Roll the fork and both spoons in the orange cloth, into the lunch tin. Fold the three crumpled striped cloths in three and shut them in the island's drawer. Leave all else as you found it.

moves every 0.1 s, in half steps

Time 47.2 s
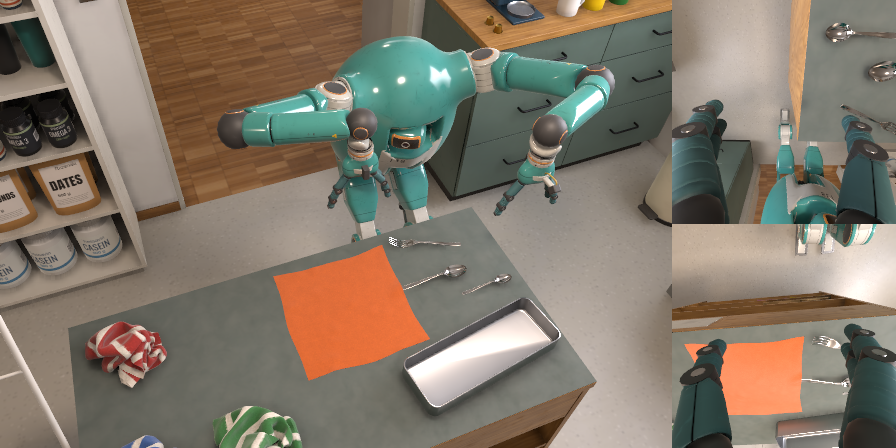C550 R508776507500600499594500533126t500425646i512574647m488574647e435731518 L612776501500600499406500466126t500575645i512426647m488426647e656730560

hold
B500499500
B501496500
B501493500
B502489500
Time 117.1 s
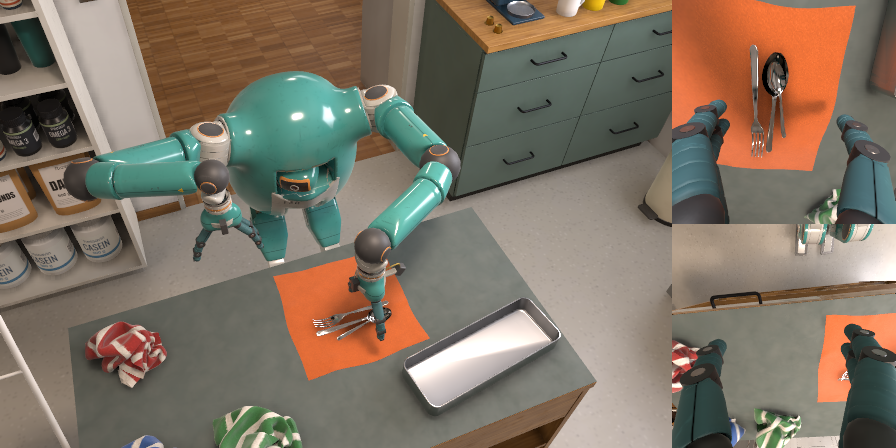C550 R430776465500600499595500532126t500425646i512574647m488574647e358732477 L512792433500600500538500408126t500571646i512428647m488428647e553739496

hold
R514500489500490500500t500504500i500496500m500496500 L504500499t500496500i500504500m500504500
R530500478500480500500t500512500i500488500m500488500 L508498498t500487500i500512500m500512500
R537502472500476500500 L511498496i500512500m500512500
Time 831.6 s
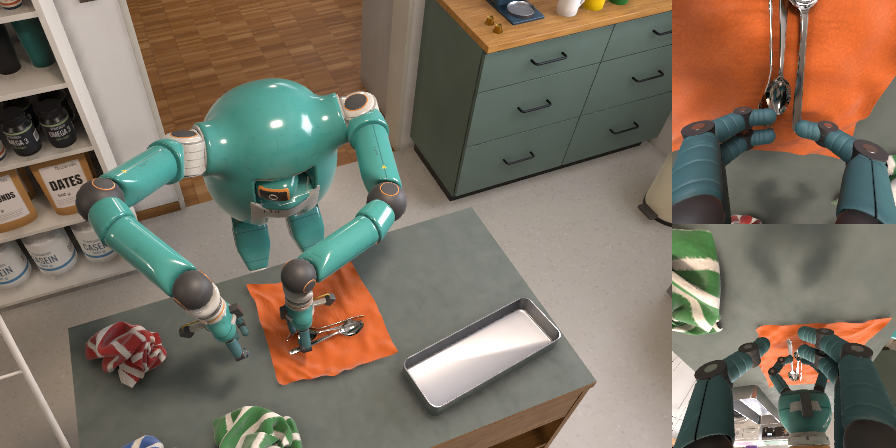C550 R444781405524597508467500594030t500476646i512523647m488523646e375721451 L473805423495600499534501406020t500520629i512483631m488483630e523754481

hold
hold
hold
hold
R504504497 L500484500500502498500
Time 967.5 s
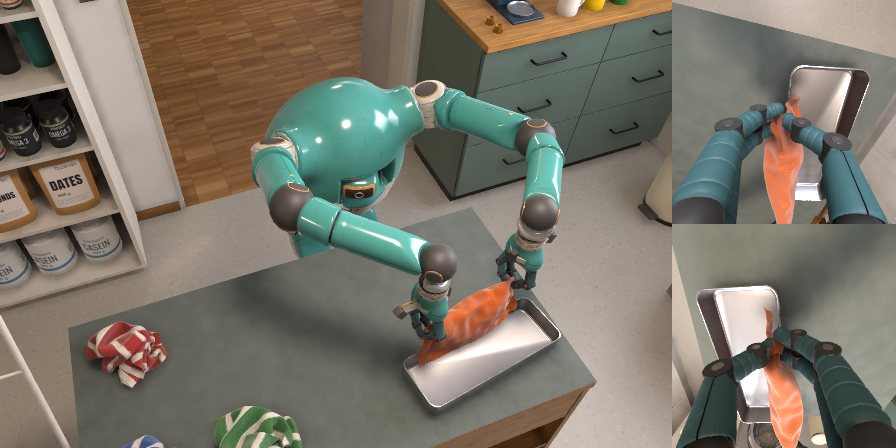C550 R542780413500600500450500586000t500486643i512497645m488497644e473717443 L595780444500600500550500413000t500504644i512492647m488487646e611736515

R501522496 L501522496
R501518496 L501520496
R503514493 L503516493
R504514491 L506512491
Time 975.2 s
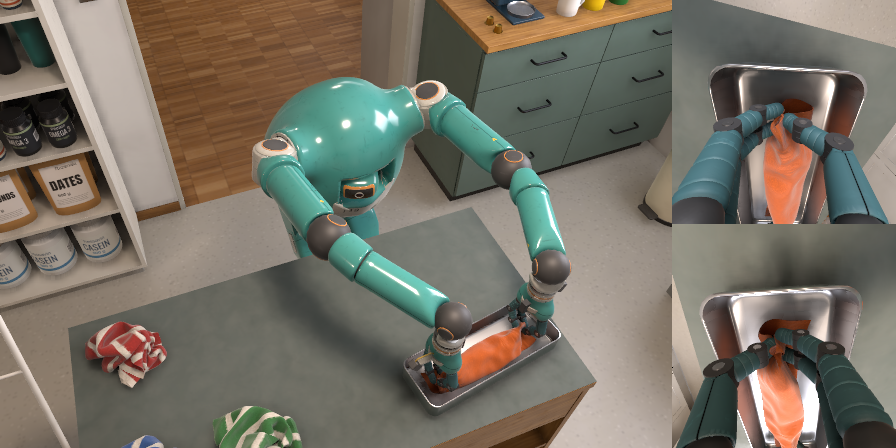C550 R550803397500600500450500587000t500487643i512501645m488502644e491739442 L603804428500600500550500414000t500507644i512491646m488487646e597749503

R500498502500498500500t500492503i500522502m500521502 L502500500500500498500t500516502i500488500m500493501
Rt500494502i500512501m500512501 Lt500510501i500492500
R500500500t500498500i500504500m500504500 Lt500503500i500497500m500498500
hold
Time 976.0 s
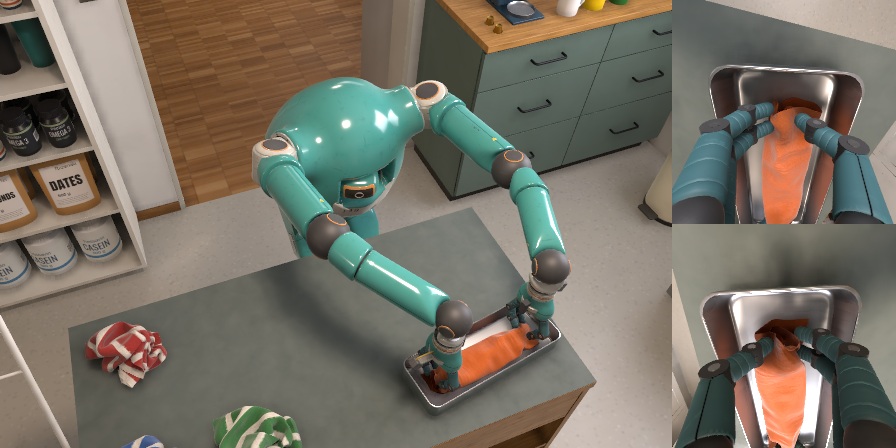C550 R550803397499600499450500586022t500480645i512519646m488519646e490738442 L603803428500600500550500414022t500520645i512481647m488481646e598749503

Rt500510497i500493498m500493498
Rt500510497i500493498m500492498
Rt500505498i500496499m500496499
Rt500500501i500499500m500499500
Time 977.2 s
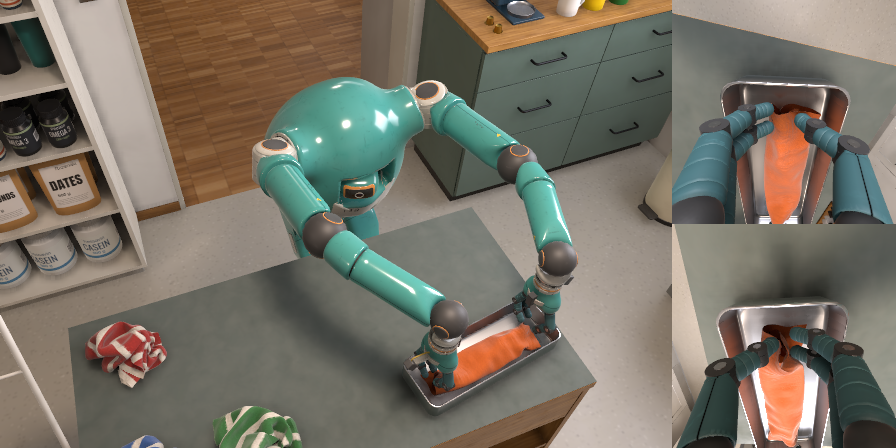C550 R547798395500600500450500586011t500486645i512514646m488514646e489736441 L607799430500600499550499413022t500520645i512481647m488481646e601746505

R496464501 L503464504
R496462503t500499500 L501464504
R496464503t500494501i500505501m500505501 L501464504
R494464503 L499464506
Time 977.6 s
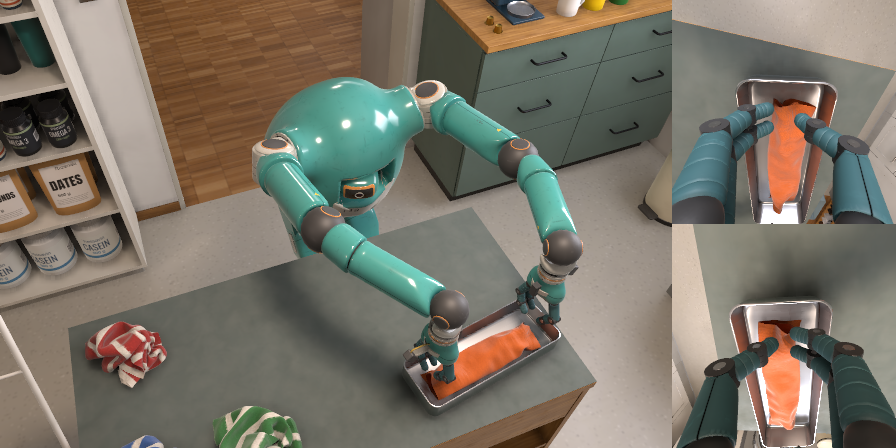C550 R546790396500600500450500586013t500484645i512515646m488515646e488732442 L607791431500600499549499413022t500520645i512481647m488481646e601742505

R495466505 L498466509
R496466509t500498500m500502500 L496466511
R494468511 L492468514
R491468514e484472503 L491470516
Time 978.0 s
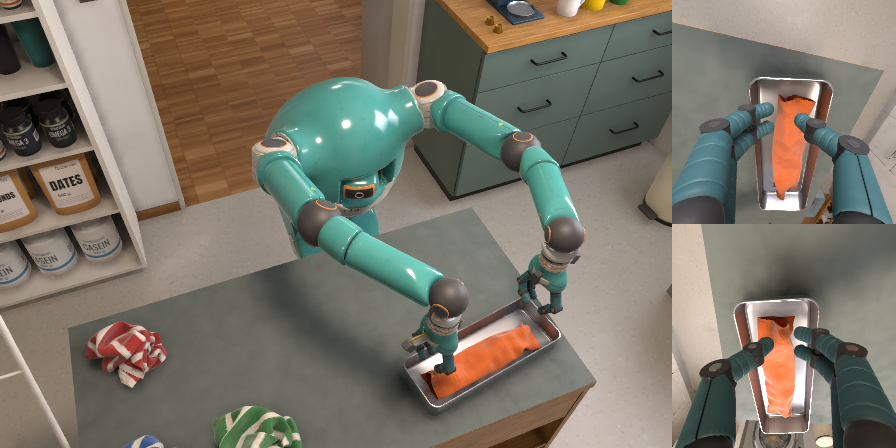C550 R545783398500600500450500586022t500480646i512519647m488519647e486728443 L606784433500600499549499413022t500520645i512481647m488481646e602738507

R489468516e480470504 L491468516
R489470518e480472504 L489468516
R490470520 L487470519
R493476518 L491478516502500502500
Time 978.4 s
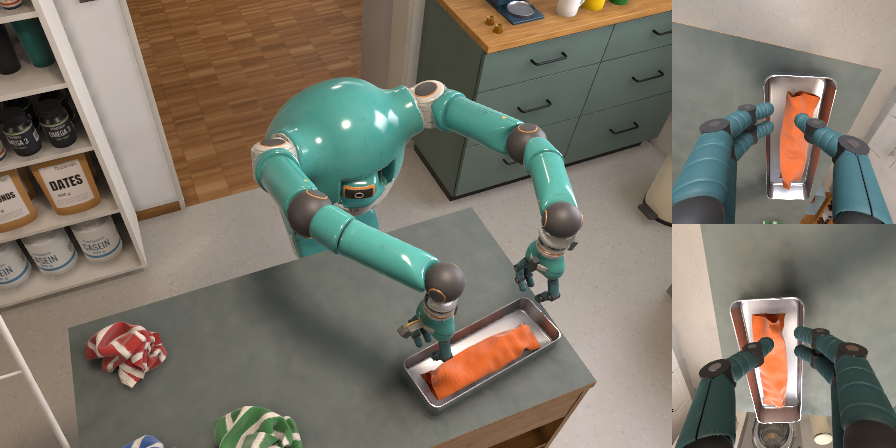C550 R543776402500600500450500586022t500480646i512519647m488519647e481722443 L603777437501600499549499413022t500520645i512481647m488481646e605735510

L496488509
hold
R500502500
hold
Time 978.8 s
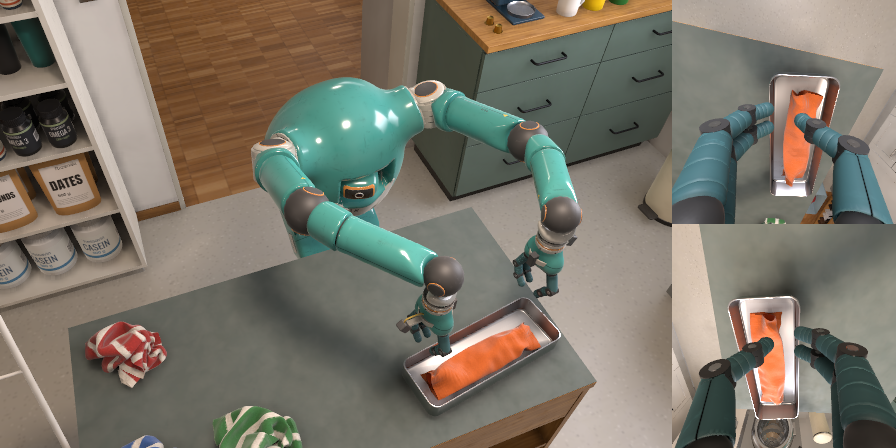C550 R542775403500600500450500587022t500480646i512519647m488519647e480720444 L603775438500600500549500413022t500520645i512481647m488481646e606734511

L500500500
B500499500
B500496499
B499493498
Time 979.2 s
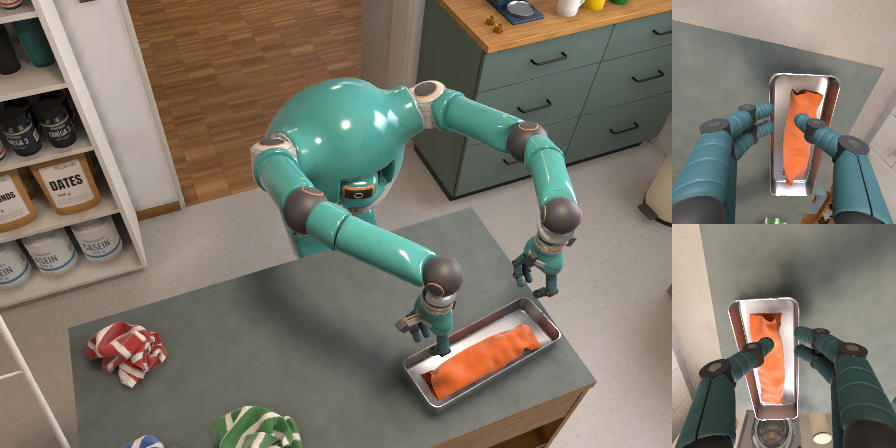C550 R541775402500600500450500587022t500480646i512519647m488519647e480720443 L602775438500600500549500413022t500520645i512481647m488481646e605734511

B499490497
B499486496
B499483495
B499480494
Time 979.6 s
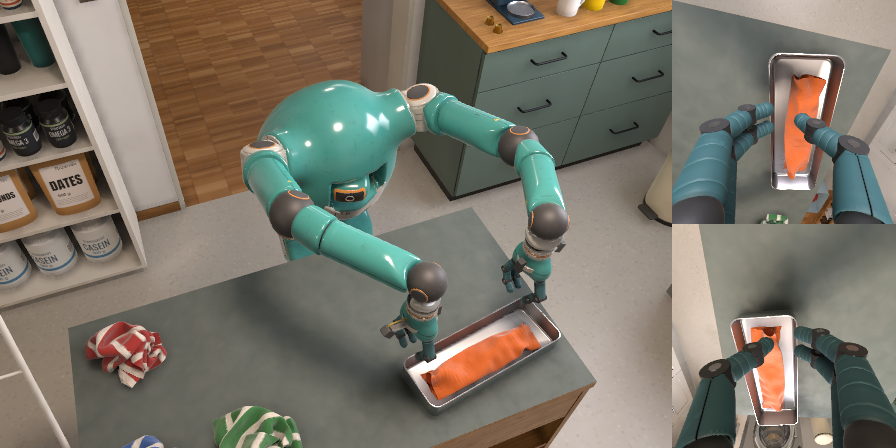C550 R532775398500600500451500587022t500480646i512519647m488519647e470720440 L593775432500600500548500412022t500520645i512481647m488481646e597734505

B499477493
B498474492
B498472492
B498470491
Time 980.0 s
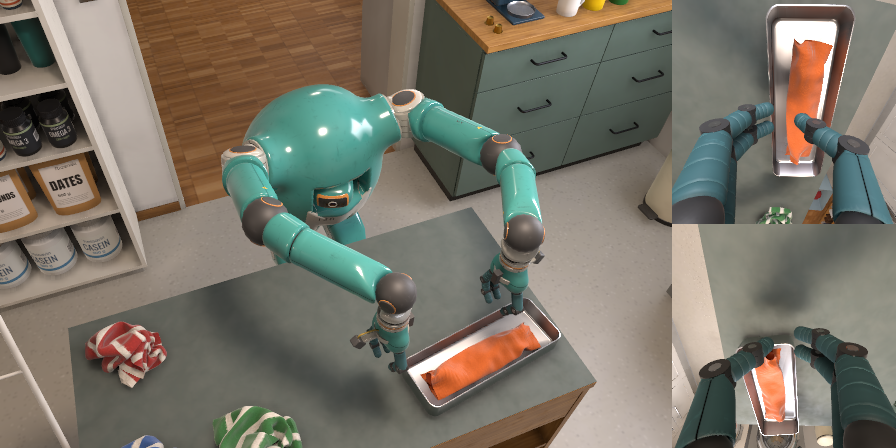C550 R519775393500600500453500588022t500480646i512519647m488519647e460720437 L581775426500600500546500411022t500520645i512481647m488481646e588734499

B498467491
B498465490
B497464489
B497463489
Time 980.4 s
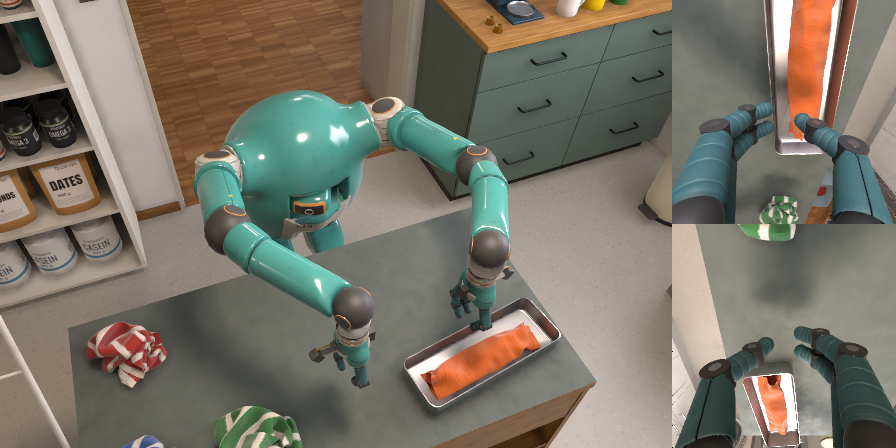C550 R500775385500600500456500590022t500480646i512519647m488519647e443720431 L563775416500600500543500410022t500520645i512481647m488481646e572734490

B497462489
B498462489
B498462489
B497461489
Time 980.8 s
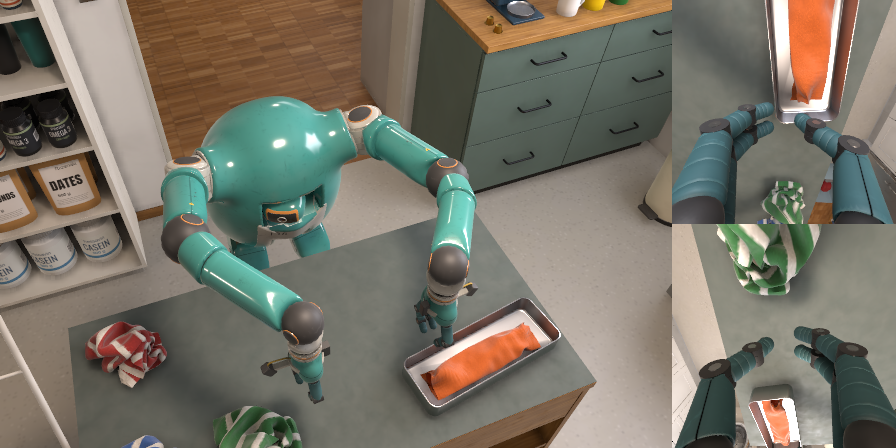C550 R479775377500600500459500591022t500480646i512519647m488519647e424720425 L543775407500600500540500408022t500520645i512481647m488481646e555734480

B497462489
B497463489
B498464489
B498465490
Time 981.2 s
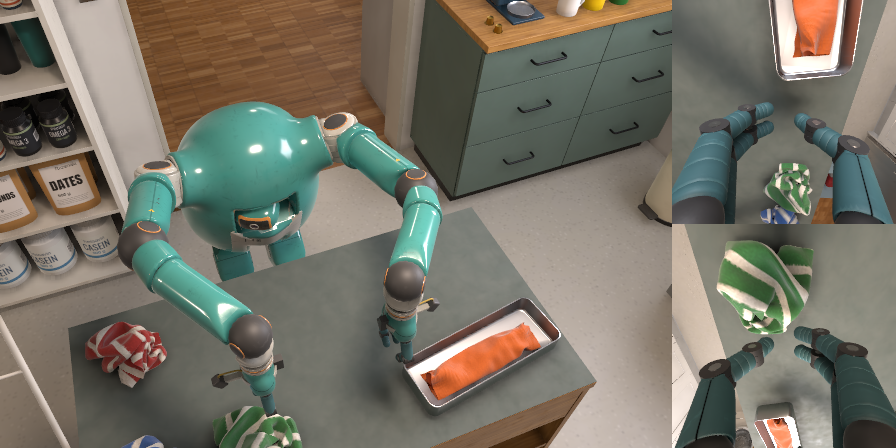C550 R458775371500600500462500593022t500480646i512519647m488519647e404720421 L523775398500600500537500407022t500520645i512481647m488481646e537734471

B498466490
B498469491
B498471491
B498474492
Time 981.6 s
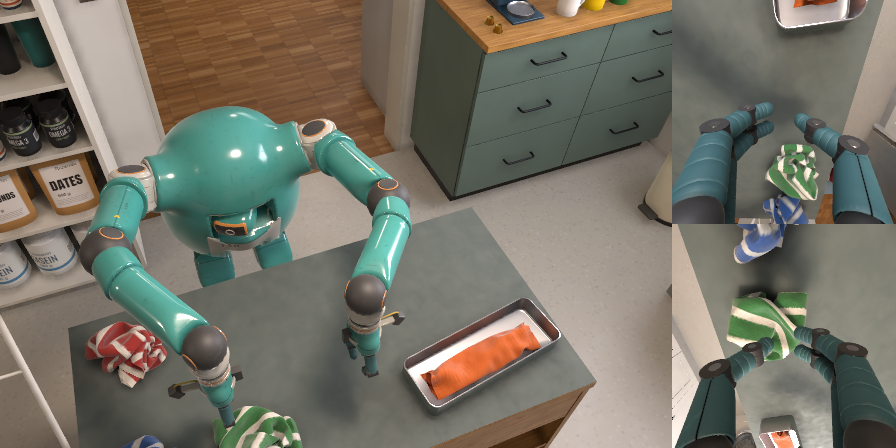C550 R440775366500600500465500594022t500480646i512519647m488519647e388720417 L506775391500600500534500406022t500520645i512481647m488481646e522734463

B498477493
B498479494
B499482495
B499485496
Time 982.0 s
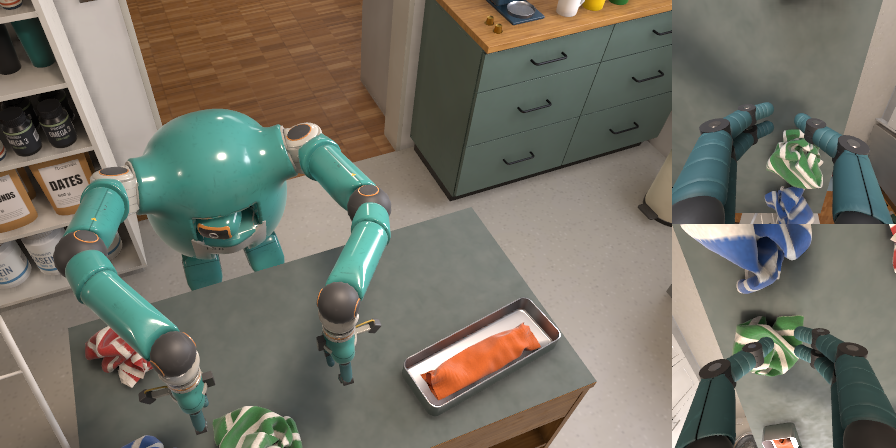C550 R429775363500600500466500594022t500480646i512519647m488519647e376720415 L495775387500600500533500406022t500520645i512481647m488481646e512734459

B500489497
B500492498
hold
hold
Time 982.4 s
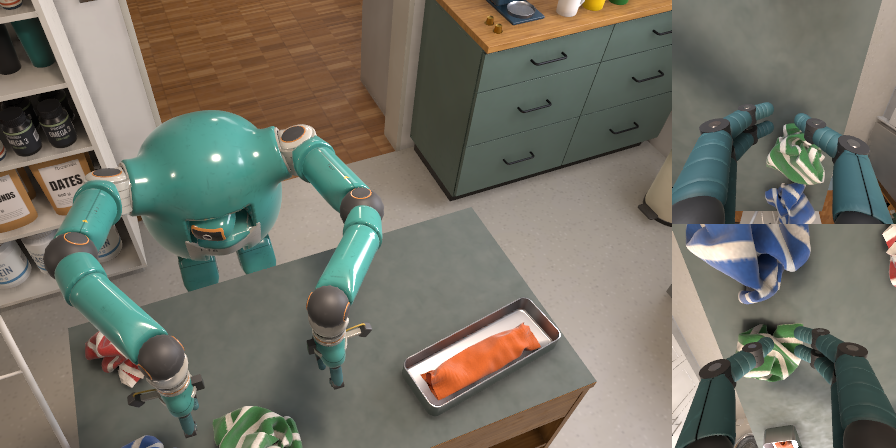C550 R425775362500600500467500594022t500480646i512519647m488519647e372720414 L492775386500600500532500405022t500520645i512481647m488481646e508734457

hold
hold
hold
hold
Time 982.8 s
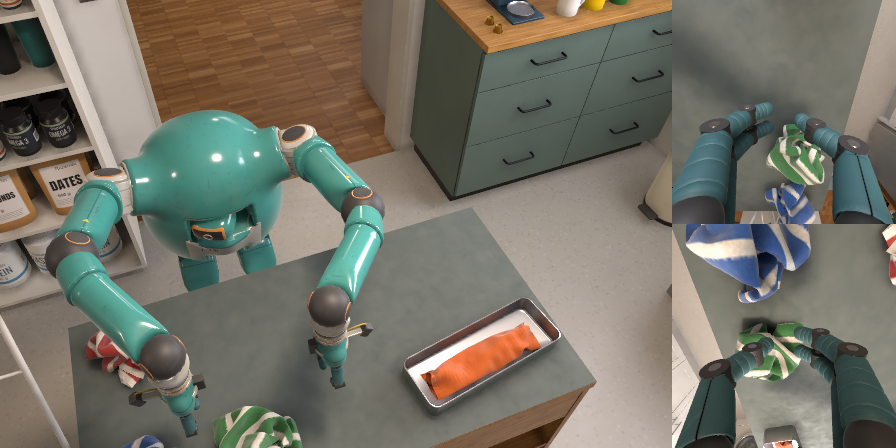C550 R426775362500600500467500594022t500480646i512519647m488519647e373720414 L492775386500600500532500405022t500520645i512481647m488481646e508734457

hold
hold
R503500504500514500500t500496500i500504500m500504500
R505500507500528500500
R506502509500532500500
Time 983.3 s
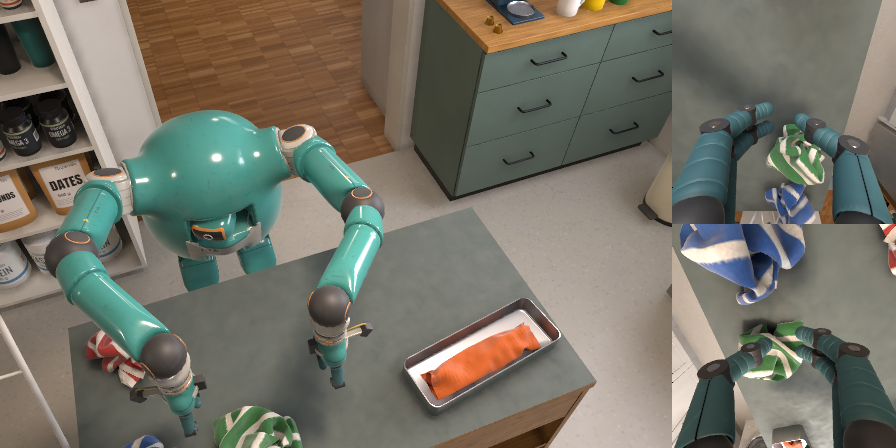C550 R426775363500600500477500597027t500477646i512521647m488521647e372720415 L492775386500600500532500405022t500520645i512481647m488481646e508734457

R506502509500532500500
R506504509500534500500
R506504509500534500500
R506504509500532500500
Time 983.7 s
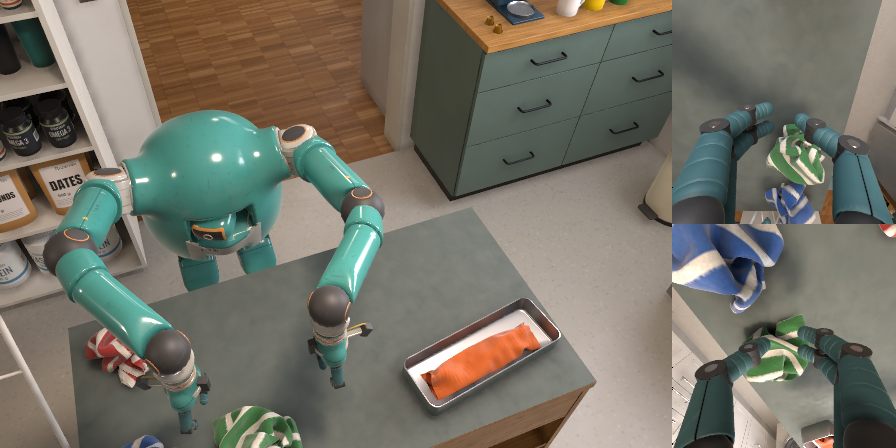C550 R428776365500600500502500600030t500476646i512523647m488523647e372719415 L492775386500600500532500405022t500520645i512481647m488481646e508734457

R505506507500532500500
R505508507500532502500
R505508507500532502500
R506508509500532500500
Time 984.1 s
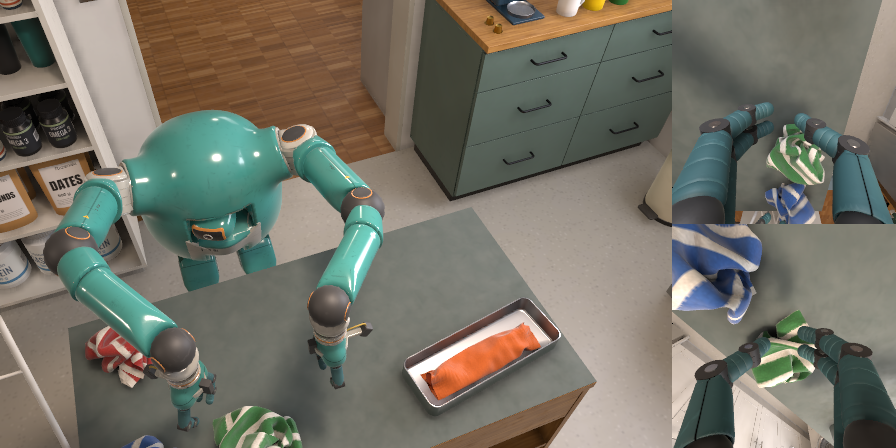C550 R429777367499600500526500597030t500476646i512523647m488523647e372718415 L492775386500600500532500405022t500520645i512481647m488481646e508734457

R506510509500532500500
R503510507500532500500
R505512507500532500500
R505512505500534500500
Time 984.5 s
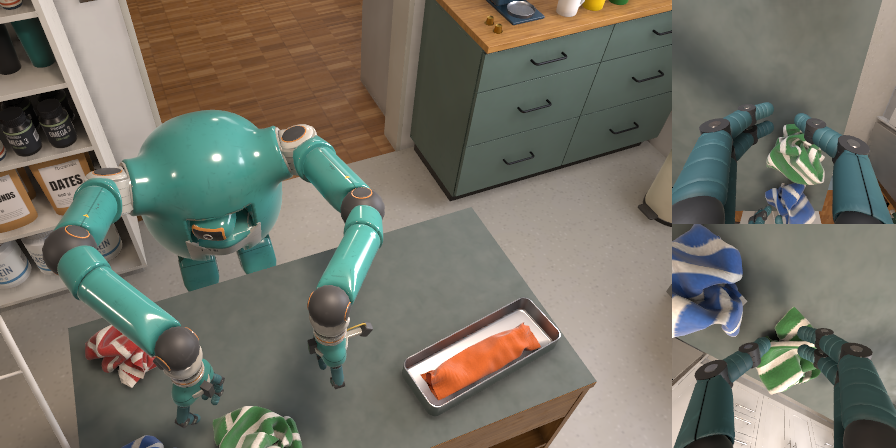C550 R430779369500600500549500587030t500476646i512523647m488523647e372717416 L492775386500600500532500405022t500520645i512481647m488481646e508734457

R505512507500532500500
R505514507500532500500
R503516507500532500500e507490505
R505516507500532500500e507492505
